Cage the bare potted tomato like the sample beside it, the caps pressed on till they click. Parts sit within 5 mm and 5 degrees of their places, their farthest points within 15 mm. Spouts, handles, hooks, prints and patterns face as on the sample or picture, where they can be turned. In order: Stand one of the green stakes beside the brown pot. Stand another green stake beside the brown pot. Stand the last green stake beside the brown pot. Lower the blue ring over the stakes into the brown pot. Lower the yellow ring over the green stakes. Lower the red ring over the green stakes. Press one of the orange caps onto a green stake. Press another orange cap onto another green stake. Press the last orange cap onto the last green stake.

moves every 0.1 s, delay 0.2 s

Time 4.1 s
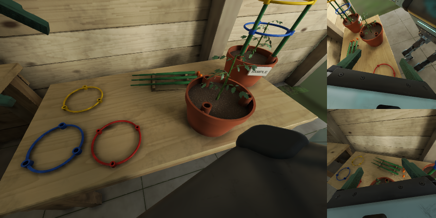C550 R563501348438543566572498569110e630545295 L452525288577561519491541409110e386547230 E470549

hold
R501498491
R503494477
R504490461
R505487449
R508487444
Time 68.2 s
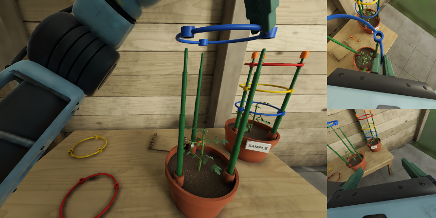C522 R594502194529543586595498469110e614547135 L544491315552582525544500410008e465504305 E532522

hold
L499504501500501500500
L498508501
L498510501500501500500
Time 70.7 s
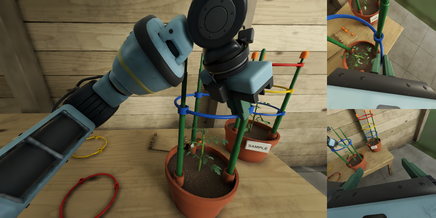C522 R594502194529543586595498469110e614547135 L545534316552582524543499410008e454530323 E532522

L500513500
L500519501
L500524501
L500529500
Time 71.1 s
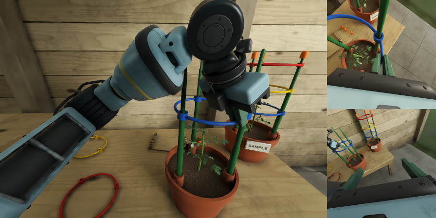C522 R594502194529543586595498469110e614547135 L544539316552582524543500410008e454533324 E532522

L500531500
L500533500
L500531500
L500526499
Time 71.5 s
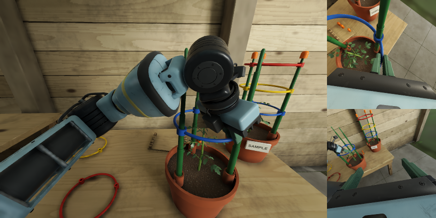C522 R594502194529543586595498469110e614547135 L545552316552582524543500410008e452540326 E532522

L500519499
L500512500e497504501
L500506500e496501501
hold
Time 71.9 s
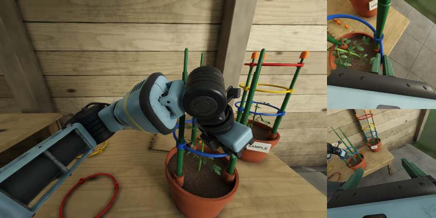C522 R594502194529543586595498469110e614547135 L545562316552582524543500410008e450547327 E532522

hold
hold
L500501500500500500522
hold
hold
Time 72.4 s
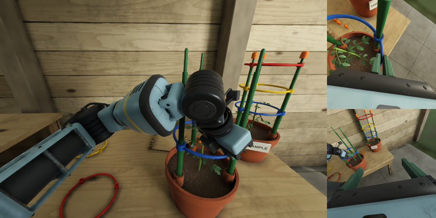C522 R594502194529543586595498469110e614547135 L545563316552582525543500410008e449547328 E532522

hold
L497495499
L491487496
L483482489500499499500
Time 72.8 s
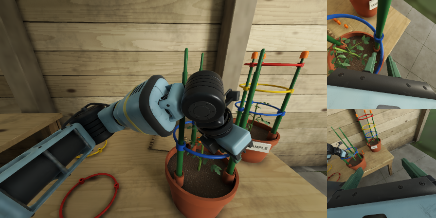C522 R594502194529543586595498469110e614547135 L545563316552582525543500410030e449547328 E532522

L476480481501497498500
L470484474503495496500
L464493468503494495500
L457497477502495495500
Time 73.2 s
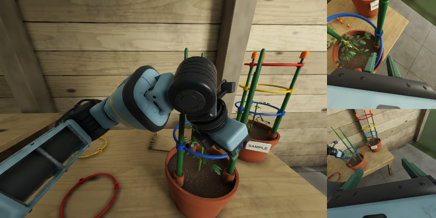C522 R594502194529543586595498469110e614547135 L538557311553581526545500411030e446544328 E532522

L450493497500497498500
L447492516497498500500e441504497
L449496527496499502500e437508492
L454506533497499502500
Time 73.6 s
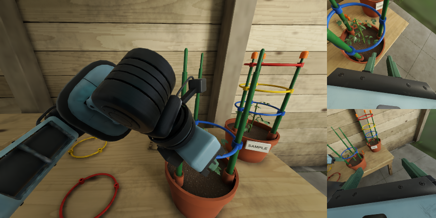C522 R594502194529543586595498469110e614547135 L520553303556576533551499414030e432542328 E532522

L459517537498499502500
L465528538498498502500
L470534538499497502500
L474539537500497502500
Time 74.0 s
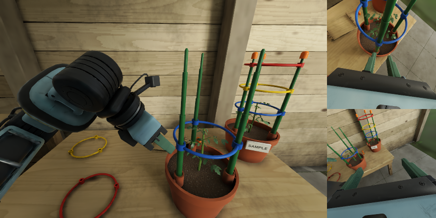C522 R594502194529543586595498469110e614547135 L499556316554579530553497415030e406549323 E532522

L477541536501497502500
L478543536501497502500
L479543536500497502500
L479542535500496501500
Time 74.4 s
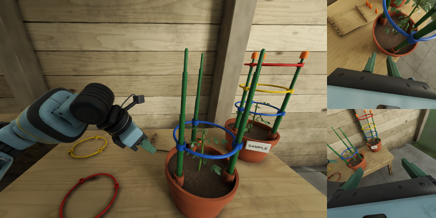C522 R594502194529543586595498469110e614547135 L487572333550580532556498417030e388557314 E532522

L479541534501496501500
L480536530501497501500
L483526523500498501500
L488515514
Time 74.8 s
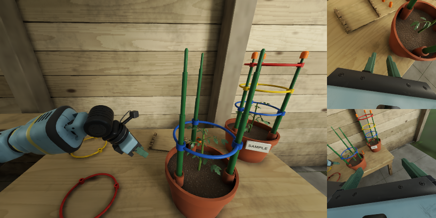C522 R594502194529543586595498469110e614547135 L478591348547581535560499420030e380560307 E532522

L495506505
hold
hold
hold
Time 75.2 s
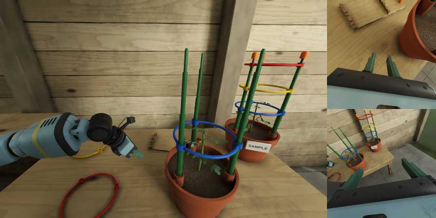C522 R594502194529543586595498469110e614547135 L473598355545582536562500421030e378561304 E532522

hold
L501500500
hold
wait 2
R500498500 L500497500
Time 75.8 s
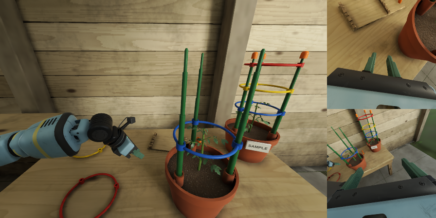C522 R594502194529543586595498469110e614547135 L473598355545582536562500421030e378561305 E532522

R499493499e499493498 L500491500501500500500e500495500
R499485498e499486498 L500484500e500490499
R499478499e498480497 L500478500e501488499
R500474500e495476494 L500474500e503489499
R500475500e495477493 L500475500e502488500
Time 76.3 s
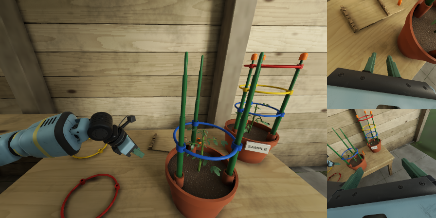C522 R594502194529543586595498469110e614546135 L473597356545581536562501421030e378562305 E532522

R500480499501500499500e497482496 L500480500e501487499
R500483500e499484498 L501482500e501488499
R500480500e498481497 L501481500e502487499
R500479501e498479497 L500479500e501485499
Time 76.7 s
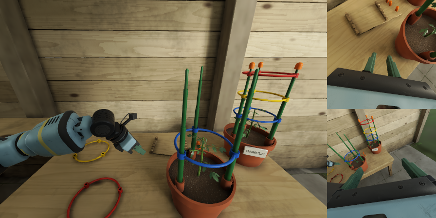C522 R596500196529542586595498469110e613545134 L474595358545581536562501421030e380565307 E532522

R500479501e498479498 L500479500e501486499
R500480501e498480497 L500480500e502488499
R501483501e499482499 L500484501e502488499
R501488501500500500500e502487502 L500489501e501489498
